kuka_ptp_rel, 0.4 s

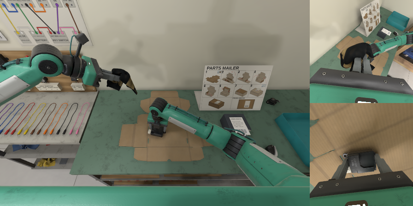R joints 40 15 -65 90 42 -95 74, 524 -17 31, 0 0 -100, -21 -98 0, 72. L joints 64 62 -56 126 89 -52 -3, 535 149 409, 37 -72 -59, -88 -47 1, 3. Torso joints 712. Base. Head 0 50. Camera 132 2 739, 64 0 -77, 0 -100 0

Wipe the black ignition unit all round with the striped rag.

R: PTP_REL {A1 1.26, A2 0.41, A3 1.68, A4 3.26, A5 1.45, A6 -3.34, A7 1.14}
R: GRIP(61.7)
L: PTP_REL {A1 -1.25, A2 -2.30, A3 -1.64, A4 0.21, A5 -4.51, A6 1.05, A7 2.36}
L: GRIP(2.5)
